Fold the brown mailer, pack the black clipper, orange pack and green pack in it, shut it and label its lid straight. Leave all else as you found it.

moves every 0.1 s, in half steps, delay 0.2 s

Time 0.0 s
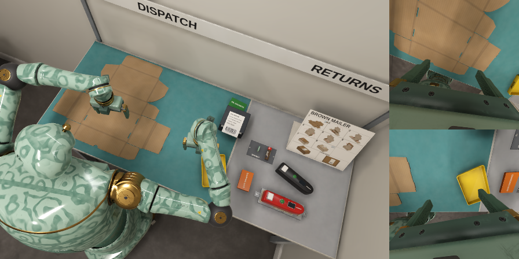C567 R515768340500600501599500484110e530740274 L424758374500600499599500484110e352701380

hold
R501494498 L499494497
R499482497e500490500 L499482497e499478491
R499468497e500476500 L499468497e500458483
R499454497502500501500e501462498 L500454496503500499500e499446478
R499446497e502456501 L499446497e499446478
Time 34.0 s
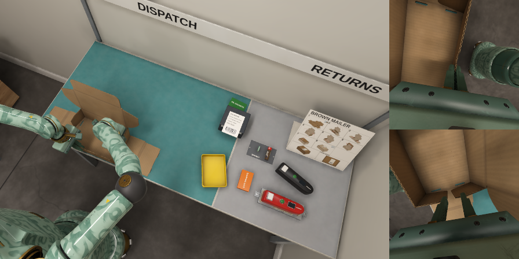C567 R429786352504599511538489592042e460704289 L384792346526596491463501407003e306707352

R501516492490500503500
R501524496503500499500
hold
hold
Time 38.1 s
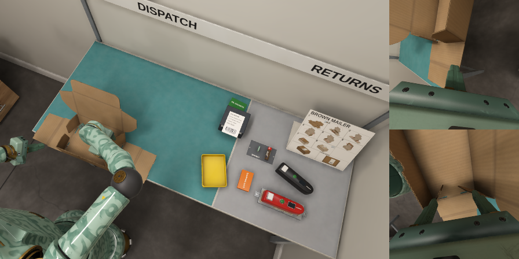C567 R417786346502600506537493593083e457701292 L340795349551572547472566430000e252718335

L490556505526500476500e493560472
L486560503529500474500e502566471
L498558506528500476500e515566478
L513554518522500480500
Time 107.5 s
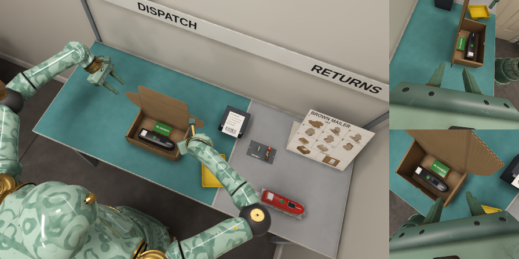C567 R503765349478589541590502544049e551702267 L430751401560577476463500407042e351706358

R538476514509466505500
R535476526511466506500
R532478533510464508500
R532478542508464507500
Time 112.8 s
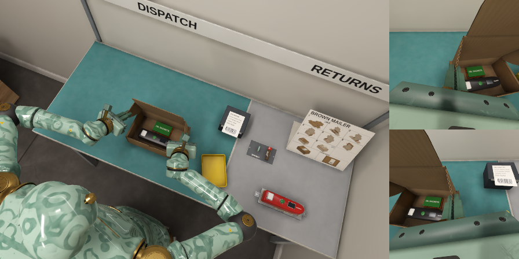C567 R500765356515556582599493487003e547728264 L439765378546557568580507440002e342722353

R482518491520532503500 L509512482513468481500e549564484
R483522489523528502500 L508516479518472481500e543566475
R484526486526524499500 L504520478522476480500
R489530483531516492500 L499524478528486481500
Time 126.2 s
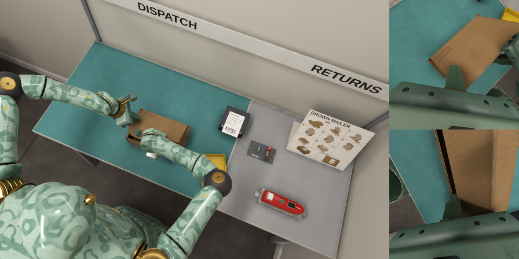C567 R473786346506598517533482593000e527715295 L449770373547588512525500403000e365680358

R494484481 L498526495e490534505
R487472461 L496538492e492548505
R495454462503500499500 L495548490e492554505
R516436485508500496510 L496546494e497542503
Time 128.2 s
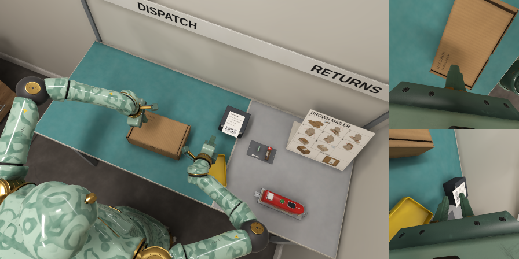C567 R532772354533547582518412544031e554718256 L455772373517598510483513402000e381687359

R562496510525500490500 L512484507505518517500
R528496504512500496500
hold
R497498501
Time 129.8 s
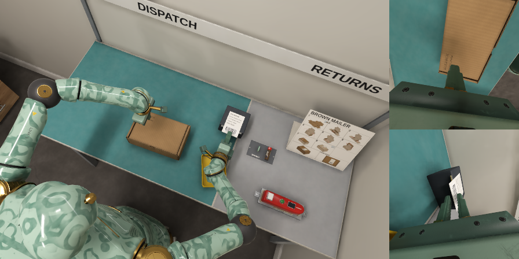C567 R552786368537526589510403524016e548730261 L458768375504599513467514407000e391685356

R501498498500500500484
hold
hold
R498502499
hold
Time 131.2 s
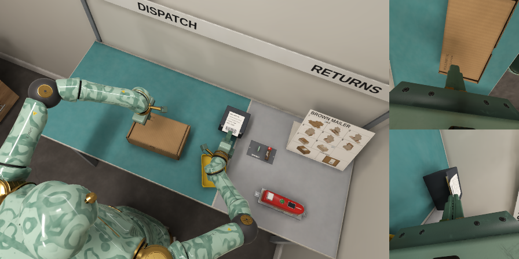C567 R552783368537526589510403524000e549728261 L458768375504599513467514407000e391685356

R490440475
R495464485
hold
R500498500
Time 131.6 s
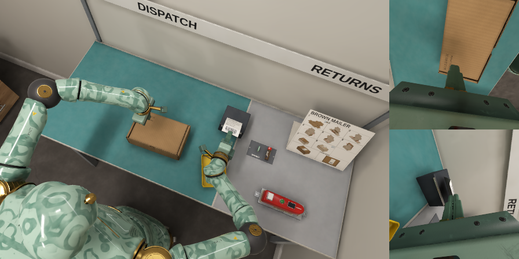C567 R549770362537526589510404524000e553722254 L458768375504599513467514407000e391685356

hold
R488498498e500496506
R448498496e494504515
R407496498500498500500e488516526
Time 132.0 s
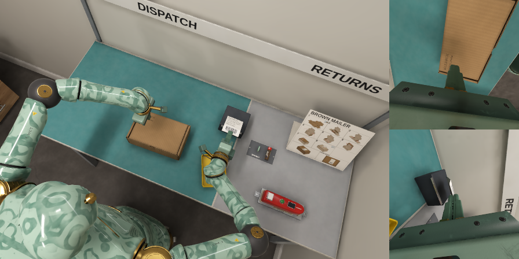C567 R549768361537526589510403524000e554721253 L458768375504599513467514407000e391685356

R388498497500496500500e481526534
R386498496e478532537
R386496496500498500500e472536541
R387498494500496500500e467540543
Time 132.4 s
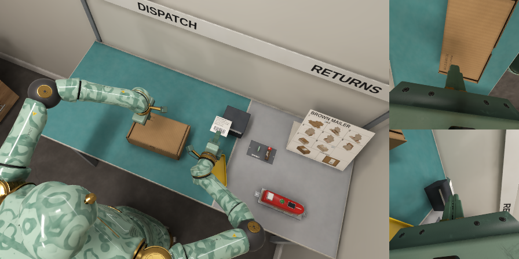C567 R533768361536526590510404524000e551723258 L458768375504599513467514407000e391685356

R387496494e460542545
R386496496502496501500e453546547
R386498496e446548548
R387498494500498500500e438550547
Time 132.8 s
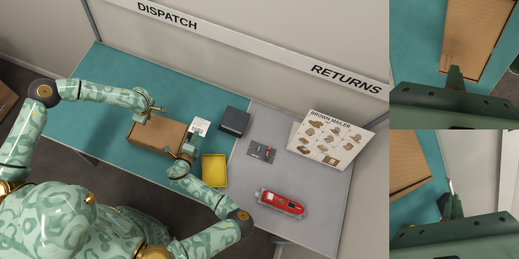C567 R510768360534526590509404525000e545732266 L458768375504599513467514407000e391685356

R387496494500496500500e430550545
R391500496e428548539
R414518496e436542528
R440536495e450532514
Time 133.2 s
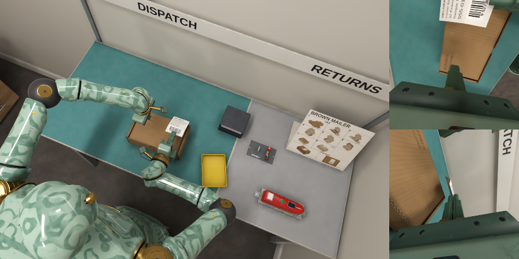C567 R486767359532526591509404525000e532742276 L458768375504599513467514407000e391685356

R469550493500498500500e472524500
R489552490e486518493
R498548489e493516491
R498540489e492512493
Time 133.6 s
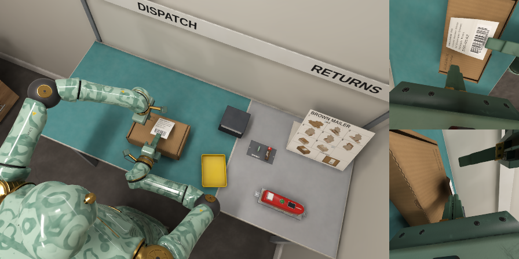C567 R472774358531526591509403525000e521749280 L458768375504599513467514407000e391685356

R496524492
hold
R499500497500500500500
hold
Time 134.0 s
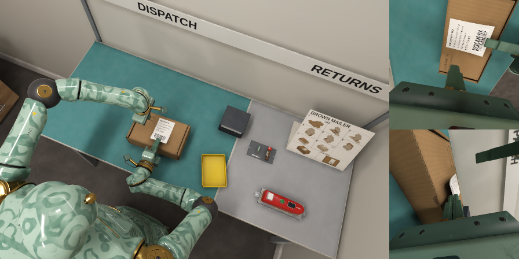C567 R471782356531526592509403525000e519752278 L458768375504599513467514407000e391685356

L507504498
R499498491500502500500 L533522497
R499498487500504500500 L562540495500498500500
R500500489 L577550492
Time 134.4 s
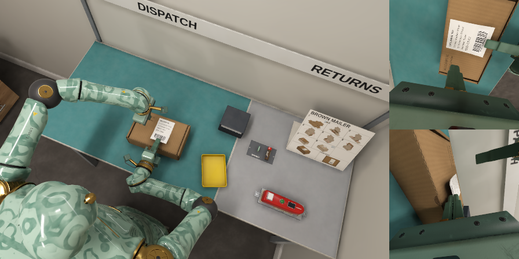C567 R471782356531526592508403524000e519752278 L460769375504599513467514407000e392686356

L573550493501498498500
L551546495
L527538497
L509534499
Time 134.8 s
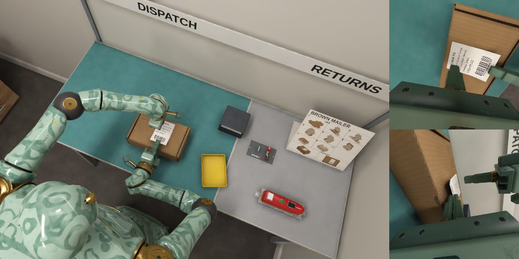C567 R471782354532526591509403524000e519753277 L474779375504599513468513406000e406697352

L503528499
L500516500
hold
hold
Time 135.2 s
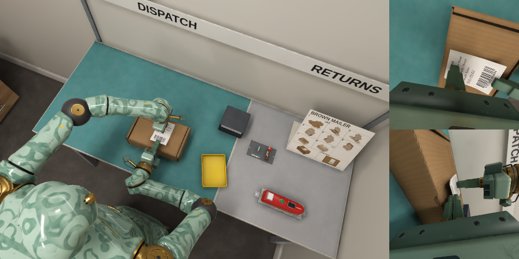C567 R471782354532526591509403524000e519753277 L476785374505599513468514406000e410703349

hold
R499498497500500500510
R499496497500500500508
hold
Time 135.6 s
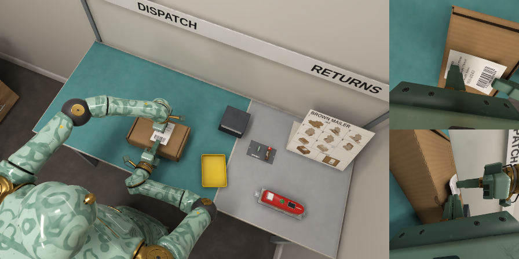C567 R471782354533526591509403524002e519753277 L476786374505599513468514406000e410703349

R501498498
R496496477500500500503
R495490456500500500519
R522482440
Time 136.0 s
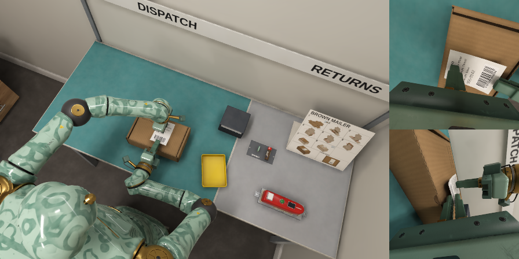C567 R471782353533526591509403524007e519754277 L476786374505599513468514406000e410703349

R555476437500500500513e562484453 L500502500
R580470444e580464451 L500488500
R592470453500500500511e584450446 L500476494e497474501
R594472458e582442441 L491476467
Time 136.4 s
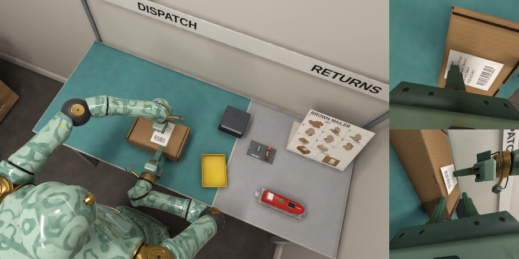C567 R478778341532526591509403525039e526754269 L476785374505599513468514406000e410703349

R596474461500502500511e577434437 L481492442
R597474463e570428432 L481516453
R592476466e560428430 L491530478
R557486478501500498500 L498524493
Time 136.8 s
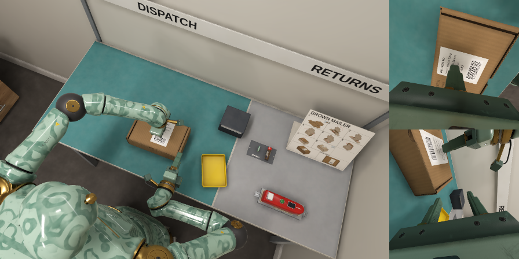C567 R498772332532527591509404525061e543742257 L474783367505599513468514406000e408697351

R520494492 L499506497
L498488499
L498474495
L489474466
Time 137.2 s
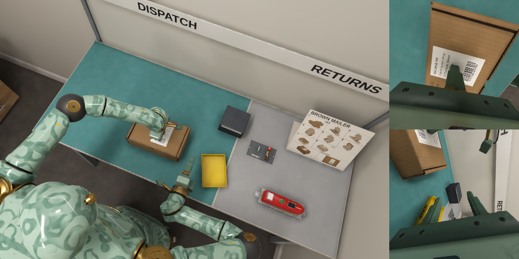C567 R508770329532526591509403525061e551732247 L473786365505599513468514406000e408698351

L480490439
L484516451
L493532478
L498528495
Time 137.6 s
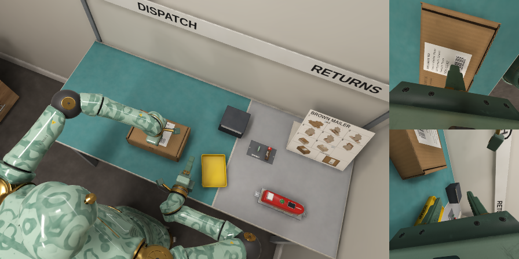C567 R507770329532526591509403525061e551732247 L471783358505599514468514406000e406693351

L500506500
L500484500
L493462502500500500510
L464440506500500500508e462446511
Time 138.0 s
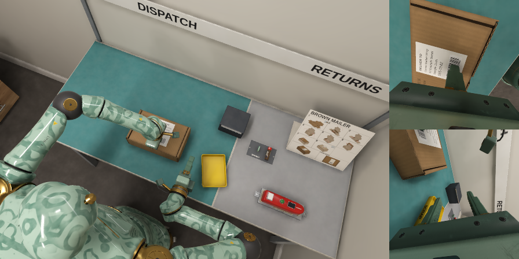C567 R507770329532526591509403525061e551732248 L470786356504599513469514406000e407694351

L430432510500500500516e434432518
L407440515e411440522
L396454517499500502523e401452519
L391460517e400456512
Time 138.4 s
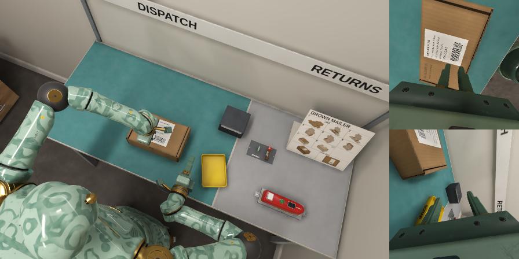C567 R507770329532526591509403525061e551733248 L461774358505599514469515406024e399685353

L389464517499500502517
L389462517
L396464515e381494499
L434478510e422506499
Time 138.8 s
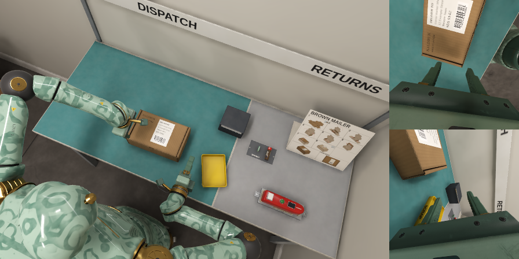C567 R508770329532526591509403525061e551732248 L438766361505599514468514406060e377675356

L475492504e470506500
Le497504501
R503500499
hold
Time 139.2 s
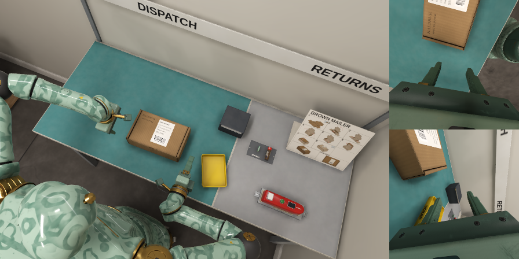C567 R507770329532526591508403525061e551732247 L427762362505599513468514406060e361675356

hold
hold
L500500500
L497502501
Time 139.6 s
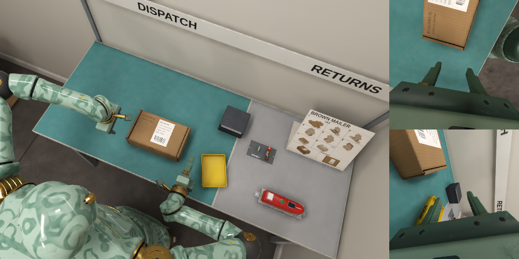C567 R507770329532526591509403525061e551732247 L427762362504599513468514406060e361675356

hold
hold
hold
hold
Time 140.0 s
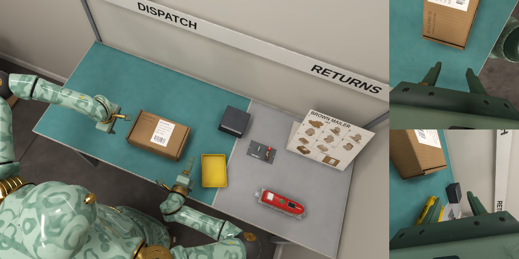C567 R507770329532526591509403525061e551732247 L427762363504599513468514406060e361676356

hold
hold
hold
hold
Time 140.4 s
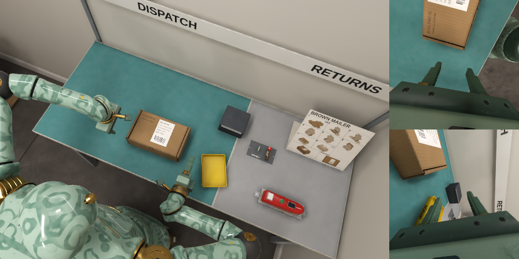C567 R508770329532526591509403525061e551732247 L427762363504599513468514406060e361676356

hold
hold
hold
hold
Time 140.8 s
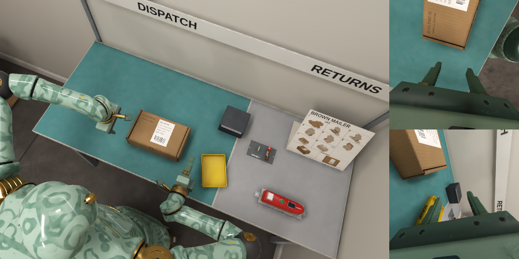C567 R508770329532526591509403525061e551732247 L427762363504599513468514406060e361676356

done
